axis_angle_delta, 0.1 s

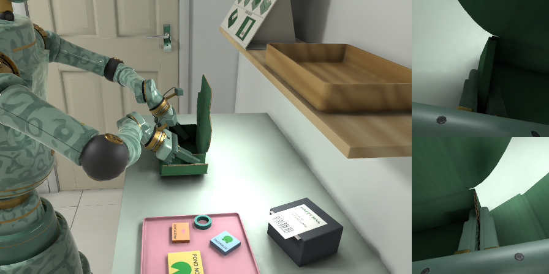R 574 -152 847, 84 -11 -53, -13 -99 0, 2. L 581 57 832, 62 -6 -78, -9 -100 0, 9. Base. Camera 373 -1041 1366, 23 87 -43, 97 -24 3

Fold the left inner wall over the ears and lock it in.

right position: -0.2 0.0 -1.1; rotation: -0.14 -0.92 0.36 0.5; gripper: 0.0
left position: 0.1 0.0 -0.1; rotation: -0.10 -0.02 0.99 0.1; gripper: 0.6
base: 0.0 0.0 0.0
